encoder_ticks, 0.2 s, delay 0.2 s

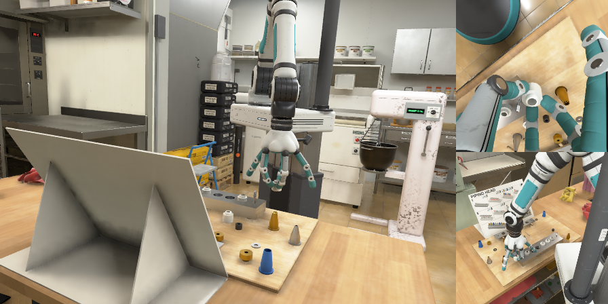R joints -60 29 122 1 29 25, 276 385 112, 0 1 -100, 82 57 0, 23, tips 0 -20 147, 93 -30 143, 11 16 147, -11 15 147, -98 -32 141. Torso joints 821. Base. Camera 830 1071 361, -48 -85 -19, -87 48 6
1361,2378,3432,2059,2376,2332,23,0,-20,147,93,-30,143,11,16,147,-11,15,147,-98,-32,141,821,0,0,2048

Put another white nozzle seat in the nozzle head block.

1492,2351,3459,2049,2381,2210,8,0,-9,141,89,-29,145,6,9,142,-6,7,142,-96,-31,142,821,0,0,2048
